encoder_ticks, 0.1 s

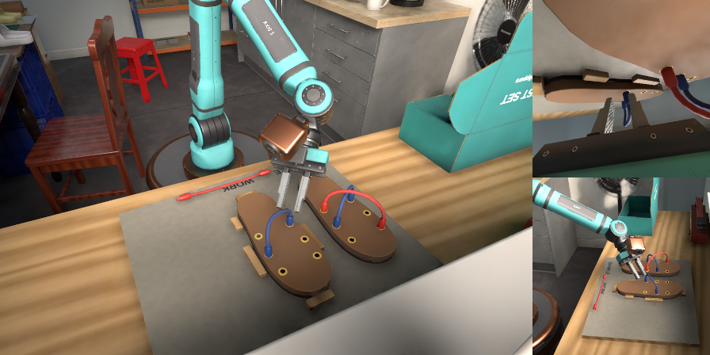R joints -17 6 114 -62 43 94, 777 85 66, 63 -43 -64, 57 82 0, 26. Camera 1247 -95 533, -75 21 -62, 27 96 0
1850,2112,3349,1341,2536,3115,26

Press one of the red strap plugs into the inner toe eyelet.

1862,2102,3300,1615,2645,2963,26
